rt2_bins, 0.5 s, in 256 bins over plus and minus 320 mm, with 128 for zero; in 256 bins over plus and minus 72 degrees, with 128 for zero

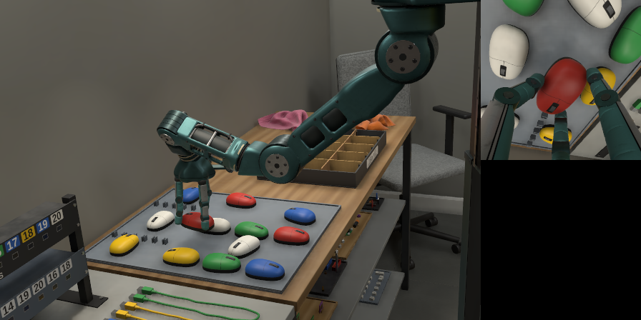R 549 -199 90, 4 8 -100, 43 90 9, 66, tips 0 -33 160, 40 23 164, -38 22 164. Base. Camera 291 1182 701, 9 -94 -32, -99 -7 -7

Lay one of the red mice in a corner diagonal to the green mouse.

0 104 100 133 126 131 127 168 128 128 128 128 128 128 128 128 128 128 128 128
